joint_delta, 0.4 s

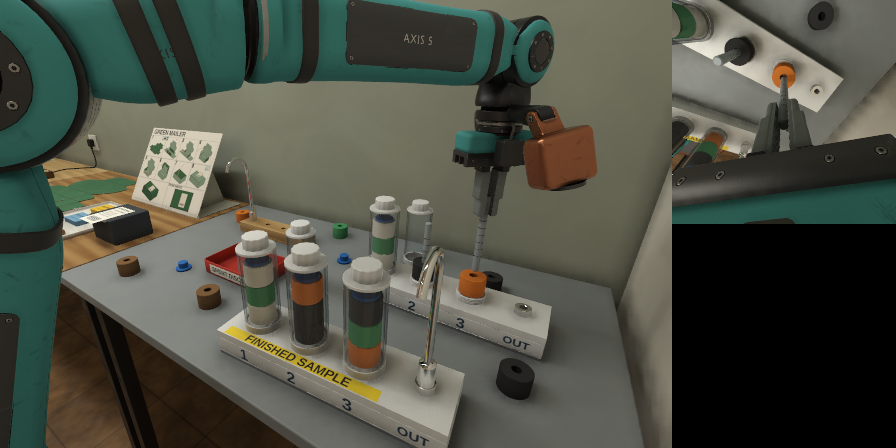R joints 36 12 79 0 88 111, 650 -421 218, 0 0 -100, 55 -83 0, 11. Camera 83 -430 396, 83 41 -37, 44 -90 -1

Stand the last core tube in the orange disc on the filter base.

R500499522500480501489
